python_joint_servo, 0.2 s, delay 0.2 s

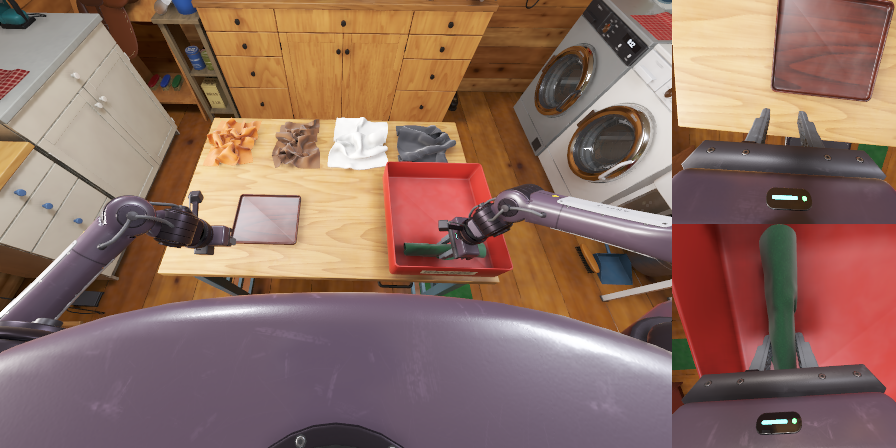R joints 64 68 -105 94 -47 -3 24, 385 -335 25, 0 18 -98, 100 -1 0, 31. L joints -12 57 -6 116 -70 -42 102, 382 319 103, 26 0 -97, 0 -100 0, 39. Torso joints 845. Base. Head 0 63. Camera 117 1 736, 45 0 -89, 0 -100 0
right.servo_j([1.114, 1.178, -1.831, 1.642, -0.820, -0.051, 0.411])
right.gripper.move(0.031)
left.servo_j([-0.206, 0.988, -0.103, 2.033, -1.217, -0.740, 1.776])
left.gripper.move(0.039)
torso.move(0.845)
base.move(0.000, 0.000, 0.000)
head.move(-0.001, 1.100)

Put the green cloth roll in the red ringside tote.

right.servo_j([1.110, 1.192, -1.833, 1.660, -0.817, -0.062, 0.412])
right.gripper.move(0.027)
left.servo_j([-0.207, 0.989, -0.102, 2.034, -1.218, -0.739, 1.778])
head.move(0.000, 1.099)
